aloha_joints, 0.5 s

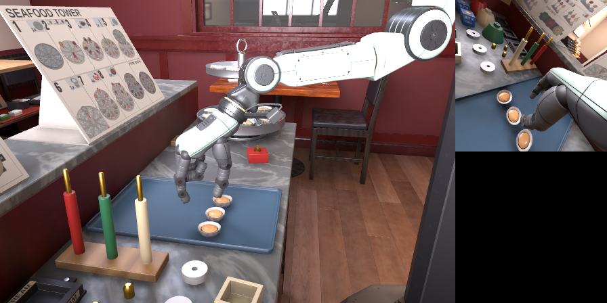R joints 19 17 67 9 -46 -14, 677 -161 62, 3 -1 -100, 99 -15 3, 29, tips 19 23 149, 20 90 150, 8 52 89, -13 49 80. Torso joints 842. Base. Camera 959 430 404, -47 -81 -36, -86 50 0
[0.331, 0.301, 1.168, 0.153, -0.803, -0.246, 0.25, 0.019, 0.023, 0.149, 0.020, 0.090, 0.150, 0.008, 0.052, 0.089, -0.013, 0.049, 0.080, 0.842, 0.000, 0.000, 0.000]

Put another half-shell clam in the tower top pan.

[0.305, 0.251, 1.153, 0.132, -0.741, -0.209, 0.25, 0.019, 0.023, 0.149, 0.020, 0.090, 0.150, 0.008, 0.053, 0.089, -0.013, 0.049, 0.080, 0.842, 0.000, 0.000, 0.000]
